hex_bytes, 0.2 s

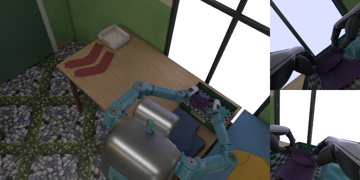R 571 1464 938, -30 70 65, 63 -37 68, 0, tips 17 43 123, 21 56 125, 5 52 124. L 493 1464 1004, 44 87 24, -62 49 -62, 0, tips 15 -43 122, 21 -56 125, 5 -56 124. Base. Camera 1538, 2 82 58, 100 -3 0

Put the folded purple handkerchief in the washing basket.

80276A7FD84E7F6847FEB8008008008008008008008008008078927F27A08057EFFFF800800800800800800800800800800800800
